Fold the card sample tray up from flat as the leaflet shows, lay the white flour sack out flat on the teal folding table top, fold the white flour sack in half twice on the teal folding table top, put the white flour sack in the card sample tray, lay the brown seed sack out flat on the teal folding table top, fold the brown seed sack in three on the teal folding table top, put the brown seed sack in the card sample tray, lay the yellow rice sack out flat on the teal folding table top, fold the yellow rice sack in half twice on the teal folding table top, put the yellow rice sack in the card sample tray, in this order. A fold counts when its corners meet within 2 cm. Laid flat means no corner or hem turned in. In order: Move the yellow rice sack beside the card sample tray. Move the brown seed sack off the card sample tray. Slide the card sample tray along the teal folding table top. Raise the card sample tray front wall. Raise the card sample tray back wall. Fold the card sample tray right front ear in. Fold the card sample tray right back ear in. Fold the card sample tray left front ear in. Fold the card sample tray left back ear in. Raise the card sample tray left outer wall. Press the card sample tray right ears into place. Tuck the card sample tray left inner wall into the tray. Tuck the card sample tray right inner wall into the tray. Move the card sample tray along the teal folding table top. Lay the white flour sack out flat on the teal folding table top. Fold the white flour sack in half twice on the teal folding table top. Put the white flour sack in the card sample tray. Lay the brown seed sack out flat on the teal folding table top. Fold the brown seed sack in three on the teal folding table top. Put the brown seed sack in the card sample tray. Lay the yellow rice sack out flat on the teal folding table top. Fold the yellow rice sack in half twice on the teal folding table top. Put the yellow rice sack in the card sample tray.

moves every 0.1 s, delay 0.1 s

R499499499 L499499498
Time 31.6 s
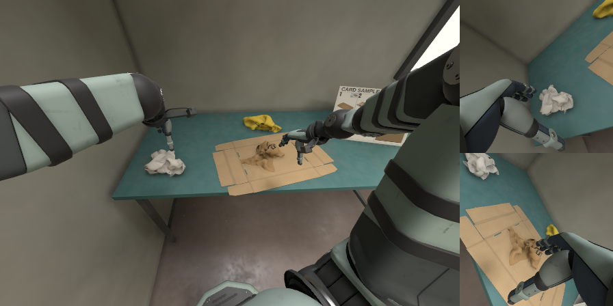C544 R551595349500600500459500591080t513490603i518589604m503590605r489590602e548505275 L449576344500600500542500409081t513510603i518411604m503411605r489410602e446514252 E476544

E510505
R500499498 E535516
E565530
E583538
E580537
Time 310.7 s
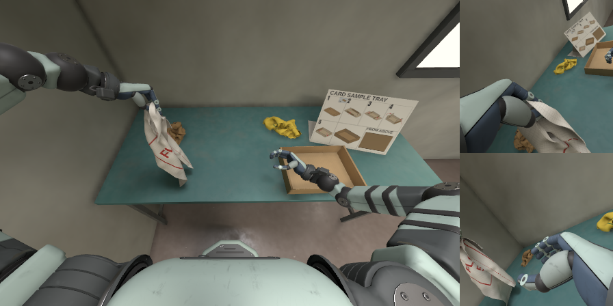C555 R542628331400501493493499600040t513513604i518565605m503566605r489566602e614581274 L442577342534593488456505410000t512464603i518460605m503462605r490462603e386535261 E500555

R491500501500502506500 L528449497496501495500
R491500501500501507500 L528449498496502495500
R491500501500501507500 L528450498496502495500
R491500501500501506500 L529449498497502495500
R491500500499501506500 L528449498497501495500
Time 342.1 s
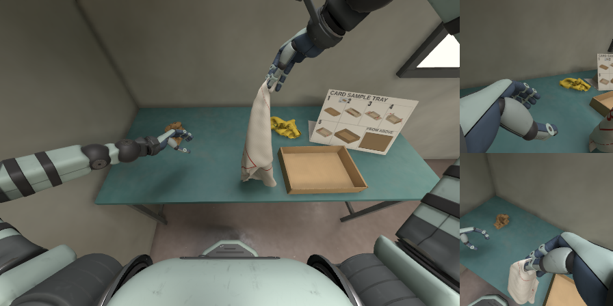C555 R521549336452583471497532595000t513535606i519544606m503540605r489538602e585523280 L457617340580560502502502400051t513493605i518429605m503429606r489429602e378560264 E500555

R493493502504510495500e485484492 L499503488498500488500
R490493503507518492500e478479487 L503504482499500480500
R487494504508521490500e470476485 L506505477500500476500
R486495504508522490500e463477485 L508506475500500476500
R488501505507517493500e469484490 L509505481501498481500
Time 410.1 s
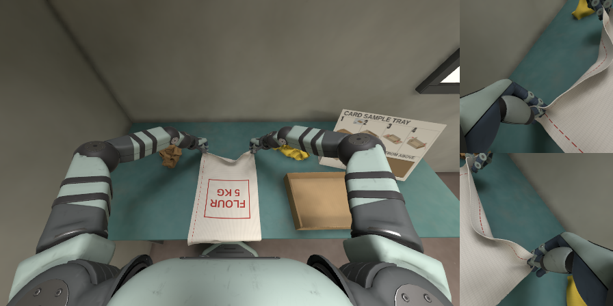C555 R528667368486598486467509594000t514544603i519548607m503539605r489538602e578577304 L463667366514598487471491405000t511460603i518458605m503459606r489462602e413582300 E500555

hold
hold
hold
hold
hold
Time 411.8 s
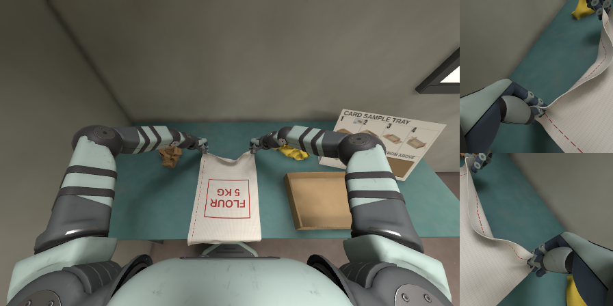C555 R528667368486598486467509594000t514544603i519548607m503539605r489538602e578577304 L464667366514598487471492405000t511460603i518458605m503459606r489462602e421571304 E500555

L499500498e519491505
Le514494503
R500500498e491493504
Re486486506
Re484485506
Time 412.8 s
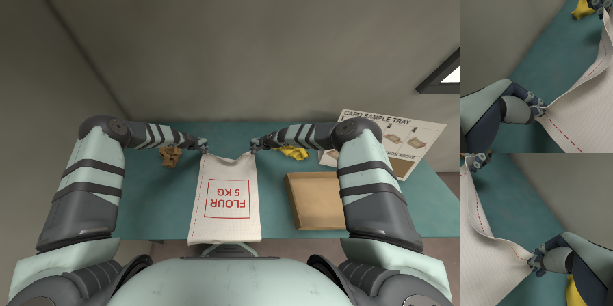C555 R527666368486598486467508594000t514544603i519548607m503539605r489538602e568567307 L463667366514598487471492405000t511460603i518458605m503459606r489462602e427565305 E500555

R501500500499501500500e479495503 L500499500
R501506508498506499500e482508503 L500505508498495500500
R501513519497511499500e482524504 L501512520496489500500
R501517524497513499500 L502516525496487501500
R502516525497513499500t506538471 L502516524497488501500
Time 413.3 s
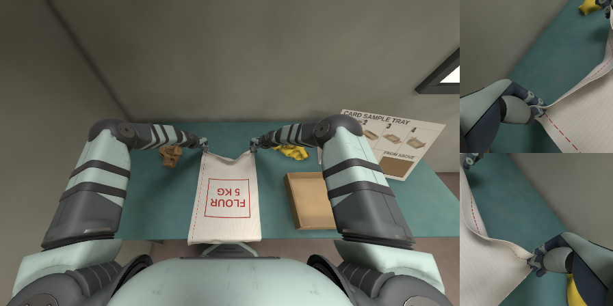C555 R528669372486598485475511596000t514544603i519548607m503539605r489538602e558568309 L464670371515598486478489403000t511460603i518458606m503459606r489462602e431570307 E500555

R501514522499511499500 L501514521499490501500
R499512518500509500500 L500512518500491500500
R499510514500507500500 L500510514501493500500
R502509511501506500500 L497510511501494500500
R505509509501506500500 L492510511500494500500e522547485
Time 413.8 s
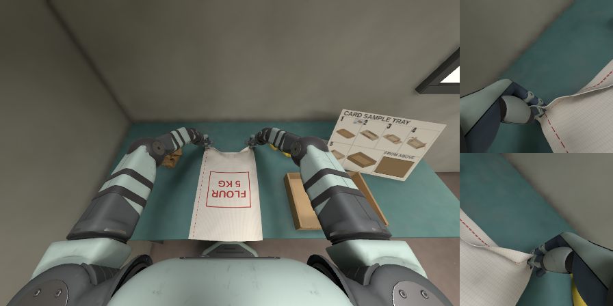C555 R528677384483597484493515599000t514544603i519548607m503538605r489538602e550586308 L464678383517597485496486401000t511460603i518458606m503459606r489462602e442587306 E500555

R501505506 L500505506e521547481
L509497500e513528488
R498497497 Le503509495
hold
hold
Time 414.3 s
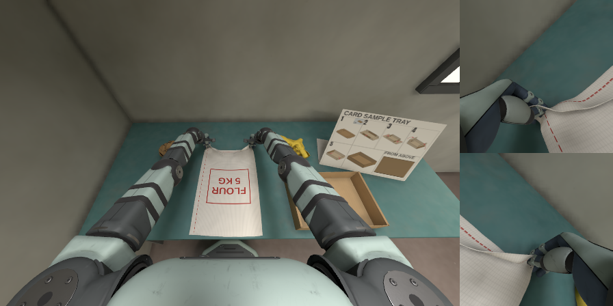C555 R528680388483597486498514599000t514544603i519548607m503538605r489538602e544600303 L464681387518597486501485401000t511459603i518458606m503459606r489462602e450603300 E500555

hold
R503494497 L496494497e496486508
R504490496499501500500e506484507 L495490496499499500500e492472512
R505488495498501500500e507481508 L496487495e492474511
R504489495 L497489494499500500500e494484507
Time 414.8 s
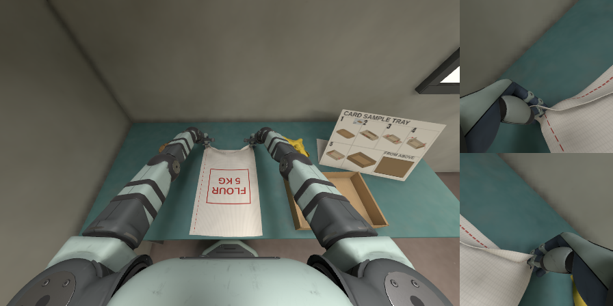C555 R529679388483597485499515599000t514544603i519548607m503538605r489538602e546597305 L463679387518597486502485401000t511459603i518458606m503459606r489462602e448597303 E500555

R505489495499500499500 L496489495498500501500e497489503
R504489496498500500500 L495490496498500501500
L498493496
R501496497
L499498497
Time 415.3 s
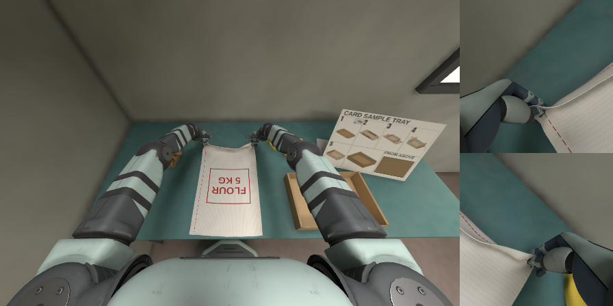C555 R531674387483597482499518598000t514544603i519548607m503538605r489538602e549589307 L461675386517597483502483402000t511459603i518458606m503459606r489462602e445589306 E500555

R501498497
hold
hold
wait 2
R500501499501501506500 L498501499501499493500
R500503501502502513500 L497503502502498486500
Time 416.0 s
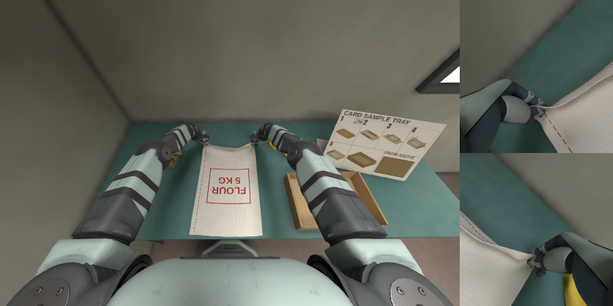C555 R531674387483597482499518598000t514544603i519548607m503538605r489538602e549589307 L461675386517597483502483402000t511459603i518458606m503459606r489462602e445588306 E500555

R502504501502503515500 L496504502502497485500
R502502500502502512500 L497502500502498489500e503537485
R502500497501501507500 L498499497501499494500
hold
hold
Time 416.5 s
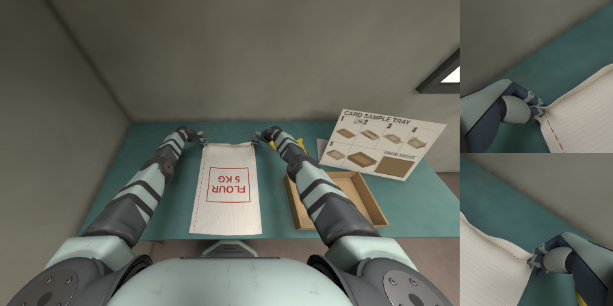C555 R531676389463592485498515599000t514544603i519548607m503538605r489538602e552601303 L460677388537592487501485401000t511459603i518458605m503459606r489462602e443603301 E500555

hold
hold
R499497496501500500500
hold
R501497496
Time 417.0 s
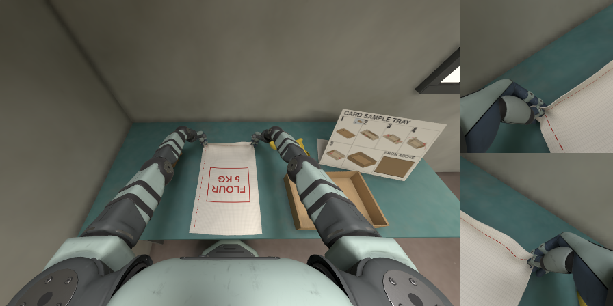C555 R531676389462591486498515599000t514544603i519548607m503538605r489538602e552600304 L460676388537592487502485401000t511459603i518458605m503459606r489462602e443602301 E500555

L500498495
Le502503498
R500498496
hold
hold
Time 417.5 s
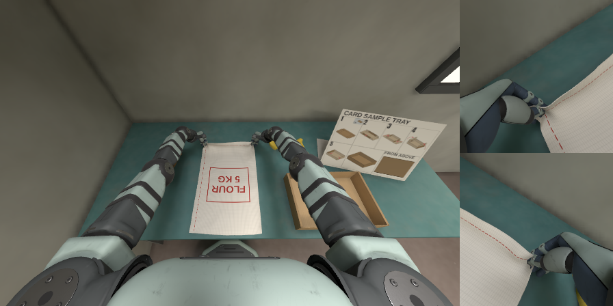C555 R531676389462592486498514599000t514544603i519548607m503538605r489538602e553599304 L460677388537592487501485401000t511459603i518458605m503459606r489462602e444603301 E500555

hold
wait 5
Rt505533477i495471485m501492494r500503500 L500497496t507469478i497523487m501511493r500497501e498496502
R500497496t501511493i498489495m500507499r499511501 Lt504491494i499503498m500496498r499489502e495491503
Rt499484501i500512500m500523501r499526501 Lt502520502i500483501m500479501r499477501
Rt498468502i499518500m500526502 L500497495t501530502i500478500m500476500r500472500
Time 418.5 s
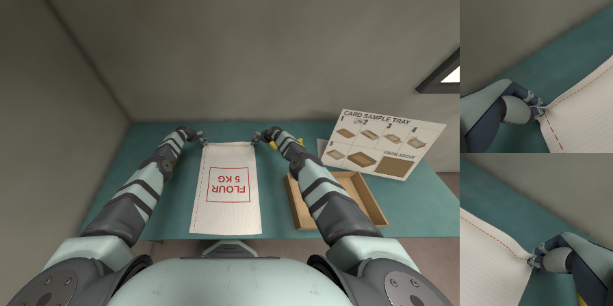C555 R531676389462592486498514599000t514544603i520549607m504542604r489545603e553599304 L460676388537592487502485401000t511460602i518456606m503456605r489455603e443601302 E500555

Rt499464501i498521497m500522500r501514499 Lt502533502i499477499m501481499r501481499
Ri498513498m500512500r501509499 Lt500518500i499486499m500489499r501491498
Rt499491499i499505498r501506499 Lt500506500
Ri499500500m500501500 Li500499500
Lt500499500r500499500
